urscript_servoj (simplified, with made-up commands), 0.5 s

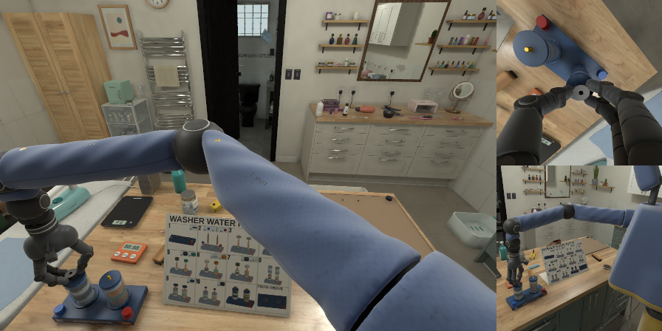R joints 92 -17 -97 69 -84 5 66, 683 383 164, 0 1 -100, -33 94 1, 19, tips 0 -21 176, 15 21 178, -15 20 178. Torso joints 803. Base. Camera 145 -22 783, 83 -22 -51, -25 -97 0
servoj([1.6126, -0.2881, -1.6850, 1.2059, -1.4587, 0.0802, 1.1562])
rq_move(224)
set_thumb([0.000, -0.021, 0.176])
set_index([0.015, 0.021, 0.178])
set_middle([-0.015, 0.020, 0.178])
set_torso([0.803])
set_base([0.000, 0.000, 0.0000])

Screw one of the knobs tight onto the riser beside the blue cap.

servoj([1.6278, -0.2869, -1.6825, 1.2157, -1.4603, 0.0948, 2.1023])
rq_move(248)
set_thumb([0.000, -0.009, 0.172])
set_index([0.015, 0.013, 0.175])
set_middle([-0.015, 0.011, 0.175])
set_torso([0.790])
